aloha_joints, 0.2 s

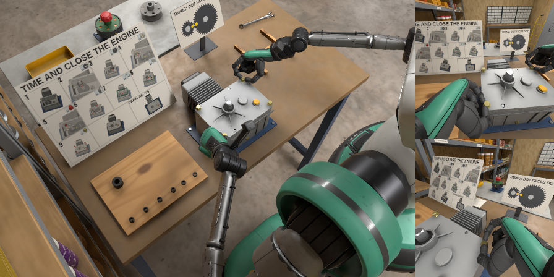R joints 47 48 -67 90 78 -33 29, 516 -97 1002, -13 55 -82, 98 22 -1, 1, tips 19 36 106, 22 59 108, 6 44 65, -9 40 58, -21 41 53. L joints 1 49 -37 127 12 -50 84, 391 91 1000, 13 -56 -82, -97 -22 0, 1, tips 18 -36 105, 18 -59 107, 7 -43 68, -10 -41 60, -22 -40 55. Torso joints 436. Base. Camera 5 471 1926, 39 -32 -87, -63 -78 0
[0.018, 0.852, -0.639, 2.223, 0.215, -0.868, 1.470, 0.01, 0.018, -0.036, 0.105, 0.018, -0.059, 0.107, 0.007, -0.043, 0.068, -0.010, -0.041, 0.060, -0.022, -0.040, 0.055, 0.828, 0.841, -1.165, 1.575, 1.365, -0.581, 0.499, 0.01, 0.019, 0.036, 0.106, 0.022, 0.059, 0.108, 0.006, 0.044, 0.065, -0.009, 0.040, 0.058, -0.021, 0.041, 0.053, 0.436, 0.000, 0.000, 0.000]

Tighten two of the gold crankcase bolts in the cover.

[0.216, 0.985, -0.771, 2.129, 0.631, -0.671, 1.126, 0.00, 0.019, -0.044, 0.101, 0.020, -0.049, 0.102, 0.007, -0.044, 0.067, -0.010, -0.042, 0.059, -0.022, -0.040, 0.054, 0.693, 0.851, -1.068, 1.734, 0.784, -0.627, 1.154, 0.01, 0.020, 0.053, 0.096, 0.021, 0.044, 0.098, 0.006, 0.044, 0.063, -0.010, 0.041, 0.057, -0.021, 0.041, 0.052, 0.436, 0.000, 0.000, 0.000]
